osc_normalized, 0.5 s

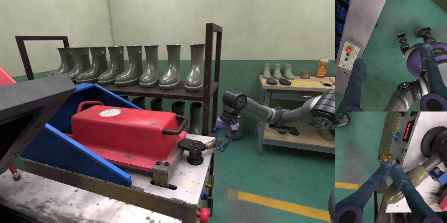R 241 -520 958, 24 0 -97, 71 -69 18, 0. L 410 261 1346, 0 0 -100, 0 -100 0, 100. Camera 703 12 1384, -37 -86 -36, -91 41 -3

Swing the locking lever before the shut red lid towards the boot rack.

[-0.059, 0.266, 0.427, -0.002, 0.002, -0.006, 0.20, 0.000, 0.000, 0.000, 0.000, 0.000, 0.000, -1.00]
